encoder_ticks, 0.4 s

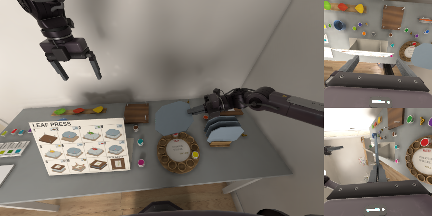R joints 97 70 -116 101 -18 52 -32, 484 -156 290, 1 93 -36, -1 -36 -93, 4. L joints 145 23 -142 76 -83 52 122, 536 261 463, 0 0 -100, 0 -100 0, 110. Torso joints 801. Base. Camera 128 -8 712, 68 -4 -73, -6 -100 0
3156,2841,724,3200,1840,2638,1684,4,3695,2315,433,2916,1100,2638,3440,110,801,0,0,2048

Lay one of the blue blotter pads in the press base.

3157,2844,724,3203,1840,2638,1683,0,3697,2317,434,2921,1099,2637,3442,110,801,70,18,2052
